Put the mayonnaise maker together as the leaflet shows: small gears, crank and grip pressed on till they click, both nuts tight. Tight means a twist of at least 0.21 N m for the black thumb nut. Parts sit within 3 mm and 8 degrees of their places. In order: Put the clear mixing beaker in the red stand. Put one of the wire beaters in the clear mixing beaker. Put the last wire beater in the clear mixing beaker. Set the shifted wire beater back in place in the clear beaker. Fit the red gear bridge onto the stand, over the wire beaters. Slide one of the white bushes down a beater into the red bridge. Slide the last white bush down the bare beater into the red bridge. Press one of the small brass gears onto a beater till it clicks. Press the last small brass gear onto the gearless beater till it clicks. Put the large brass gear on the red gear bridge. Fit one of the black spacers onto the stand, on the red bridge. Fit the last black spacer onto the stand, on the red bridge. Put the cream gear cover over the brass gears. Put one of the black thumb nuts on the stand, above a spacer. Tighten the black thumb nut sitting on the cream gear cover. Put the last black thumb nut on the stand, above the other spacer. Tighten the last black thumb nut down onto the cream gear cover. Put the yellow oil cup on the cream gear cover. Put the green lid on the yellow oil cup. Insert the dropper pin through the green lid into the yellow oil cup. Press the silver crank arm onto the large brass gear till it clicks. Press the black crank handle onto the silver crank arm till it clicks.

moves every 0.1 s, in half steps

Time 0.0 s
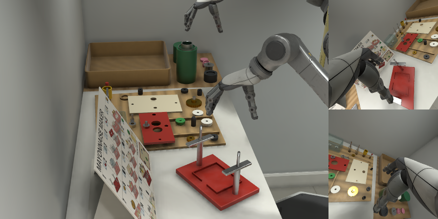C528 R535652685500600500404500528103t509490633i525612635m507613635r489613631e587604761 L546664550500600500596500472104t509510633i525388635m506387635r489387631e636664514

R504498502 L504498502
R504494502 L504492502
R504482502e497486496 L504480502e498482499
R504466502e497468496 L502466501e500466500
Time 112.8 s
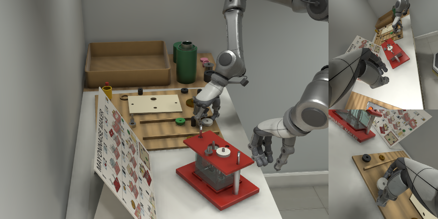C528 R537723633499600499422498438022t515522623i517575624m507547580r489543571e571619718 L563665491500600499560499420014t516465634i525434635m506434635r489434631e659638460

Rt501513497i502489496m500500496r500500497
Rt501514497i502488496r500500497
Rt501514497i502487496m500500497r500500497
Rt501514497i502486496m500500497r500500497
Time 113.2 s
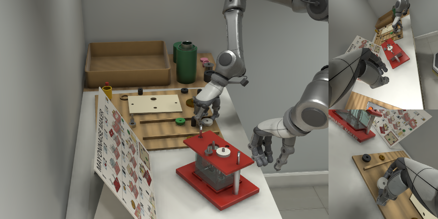C528 R537723633499600499422498438020t515524622i517574623m507547575r489543567e571619718 L563665491500600499560499420014t516465634i525434635m506434635r489434631e659638460

Rt501514497m500500497r500500497
Rt500514497m500500497r500501497
Rt500514497m500500497r500501497
R503488499t500513497m500500497r500501497
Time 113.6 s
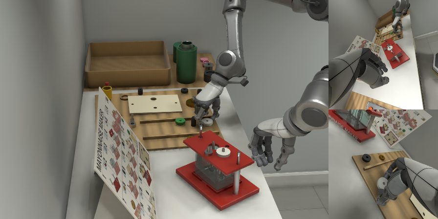C528 R537723633499600499422498438020t515524622i517574623m507547571r489544563e571619718 L563665491500600499560499420014t516465634i525434635m506434635r489434631e659638460

R502468496t500514497m500500497r500501497
R498448483t500514497m500501498
R487436455500502500500t500514497m500501498r500501499
R481434429t500514497m500501499r500501499
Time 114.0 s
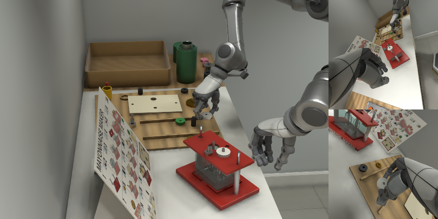C528 R535712626499600498421498438020t515524622i517574623m507548568r489546561e569615717 L563665491500600499560499420014t516465634i525434635m506434635r489434631e659638460

R476438413502502501500t500514497i502486495m500501499
R475444406t500514497
R475446401502502501500t500514497
R477446402t500514497
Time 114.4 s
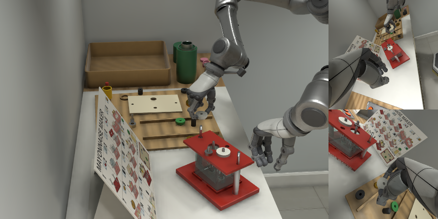C528 R529701606499600499420499439021t515524622i517574623m507549568r489546560e560619707 L563666491500600499560499420014t516465634i525434635m506434635r489434631e659638460

R481446402501502503500t500514497e442522422
R487444400501502503500t500514497
R495442402501504503500t500514497
R503440404t500514497
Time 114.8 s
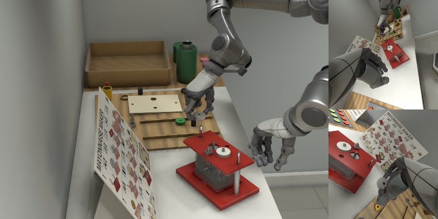C528 R526690586498600500419498441021t515524622i517574623m507549568r489546560e549622692 L563666491500600499560499420014t516465634i525434635m506434635r489434631e659638460

R512438404501502503500t500514497
R521438405501502503500t500514497
R529440407t500514497e463498399
R533452411500502500500t500513497e469498396
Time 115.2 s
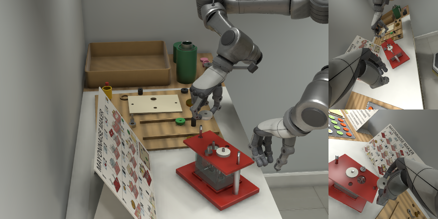C528 R529679568497600501419498442021t515524622i517574623m507549568r489546560e540623672 L563665491500600499560499420014t516465634i525434635m506434635r489434631e659638460

R534478418t500513497e477508402
R529510432501502503500t500514497
R517544459t500514497
R508562484t500514497
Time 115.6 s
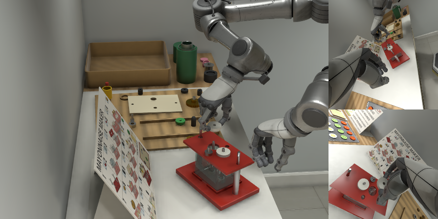C528 R534682553497600502418498443021t515524622i517574623m507549568r489546560e537628656 L563666491500600500560500420014t516465634i525434635m506434635r489434631e659638460

R504558500t500513497
R503538504t500513497
Rt500513497
Rt500514497
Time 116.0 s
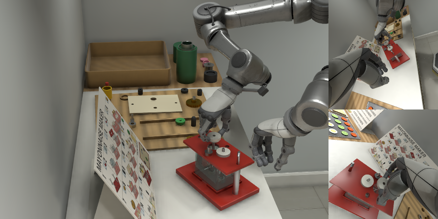C528 R534689554496600501418498443021t515524622i517574623m507549568r489546560e538634655 L563665491500600499560500420014t516465634i525434635m506434635r489434631e660638460

Rt500514497
Rt500513497
Rt500513497
Rt500513497
R503500504t500513497
Rt500513497
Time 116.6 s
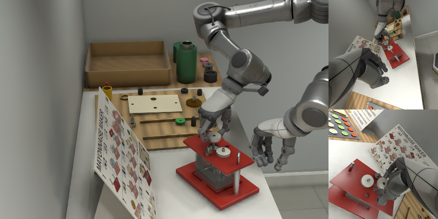C528 R534689554496600501418498443021t515524622i517574623m507549568r489546560e538634655 L563665491500600499560500420014t516465634i525434635m506434635r489434631e660638460

Rt500513497
Rt500513497
Rt500513497
Rt500513497
R501500503497500501500t500513497
R502504505493500501500t500513497
R502506505495500502500t500513497
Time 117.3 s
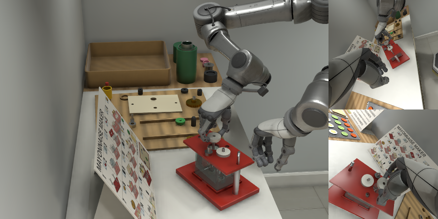C528 R534689554496600499418496443021t515524622i517574623m507549568r489546560e538635657 L563666491500600500560500420014t516465634i525434635m506434635r489434631e660638460

R502508505496500503500t500513497
R501510503t500513497
R502510501t500513497
R503508499t500513497i503486494e498500495
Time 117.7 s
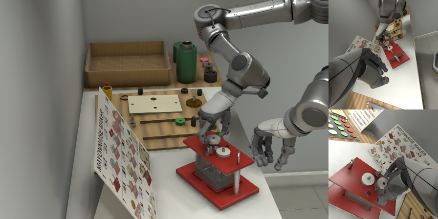C528 R534692554495600497418494443021t515524622i517574623m507549568r489546560e539637658 L563665491500600499560500420014t516465634i525434635m506434635r489434631e660638460

R502508501t500513497
R502508501501500498500t499513497
R502508501499500497500t500514497i502486495
R503508499499500497500t499514497
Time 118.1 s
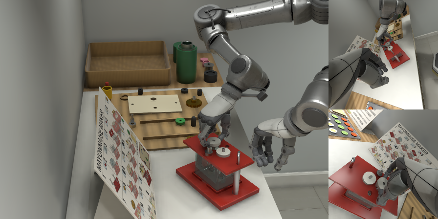C528 R534694554496600498418495443021t515524622i518574623m507549568r489546560e539637658 L563665491500600500560500420014t516465634i525434635m506434635r489434631e659638460

R502508501t500514497
R504508502t500514497
R504508502t500514497
R502506501t500514497
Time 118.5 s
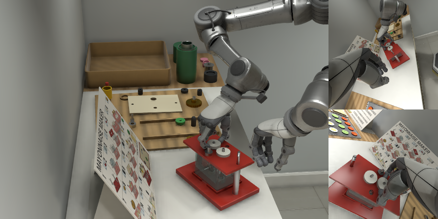C528 R534696554497600497418496443021t515524622i518574623m507549568r489546560e539638658 L563665491500600499560500420014t516465634i525434635m506434635r489434631e659638460

Rt500514497
Rt500513498
Rt500513498
R502498501t500513498
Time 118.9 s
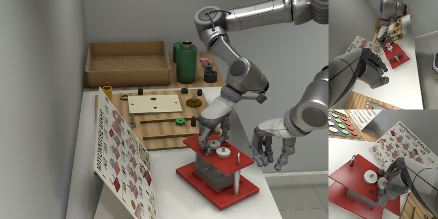C528 R534696554497600497418496443021t515524622i518574623m507549568r489546560e539638658 L563665491500600499560500420014t516465634i525434635m506434635r489434631e659638460

Rt500514497
Rt500514497
Rt500514497
Rt500513497i501487495
Rt500506499i501494498
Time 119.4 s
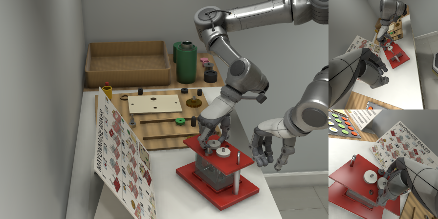C528 R534696554497600497418496443021t515524622i518574623m507549568r489546560e539638658 L563665491500600499560500420014t516465634i525434635m506434635r489434631e659638460

Rt500499500i501500500
Ri501500500
Ri500501500
R502500501t500499500
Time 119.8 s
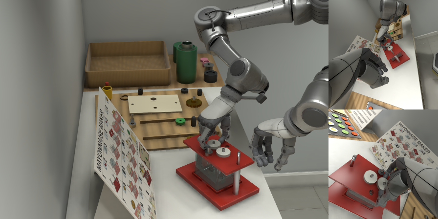C528 R534696554497600497418496443024t515522622i518575623m507549568r489546560e539638658 L563665491500600499560500420014t516465634i525434635m506434635r489434631e659638460

Ri500501500
Rt499495502i499506500m500500501r500499501
Rt499494503i498508500m500499506r500498505
Rt498493503i498506500m500498508r500498508
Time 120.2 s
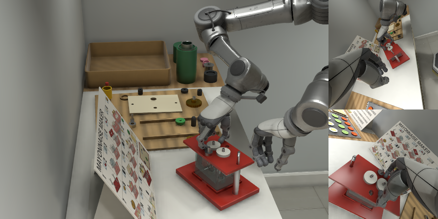C528 R534696554497600497418496443028t515520623i517582623m507548571r489544563e539638658 L563665491500600499560500420014t516465634i525434635m506434635r489434631e659638460

Rt499493502i499502500m500498508r500499508
Rt499493502m500500506r500499506
Rt499493502m500500504
R503490504t499493502
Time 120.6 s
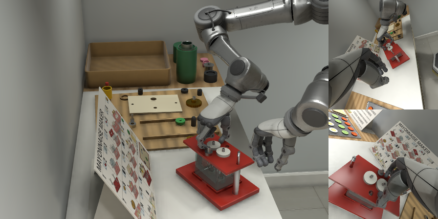C528 R534695554497600497418496443030t514518624i516583623m507547579r489543570e539638658 L563665491500600499560500420014t516465634i525434635m506434635r489434631e659638460

R504470502r500500501
R499440502t500498500m500500501
R496414507500502500500t501504498
R477428526500508500500t501506497e494448520
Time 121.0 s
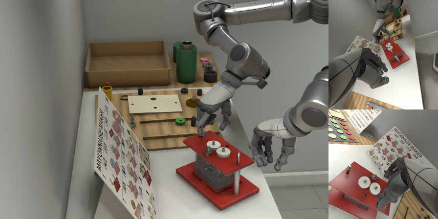C528 R533682555497600497417496444033t514515624i516583623m507547580r489543571e538632658 L563665491500600500560500420014t516465634i525434635m506434635r489434631e659638460

R453466547500516500500e502464539
R439512565501520498500e510490550
R439542570501520498500e514506555
R451558576501522498500
